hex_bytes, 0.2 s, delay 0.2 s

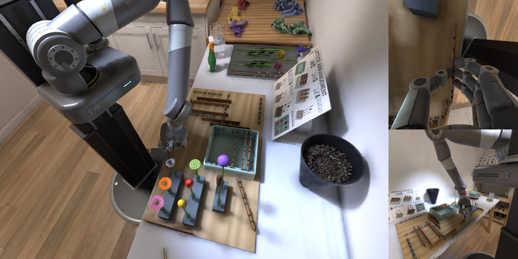R -180 768 474, -25 97 4, -95 -26 17, 0, tips 0 -13 176, 30 11 178, 0 11 178, -30 11 178. Base. Camera 835, -8 80 59, 100 10 0

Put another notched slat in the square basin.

7FB8077A8800800800FFF800800800800800800800800800800800800800800800
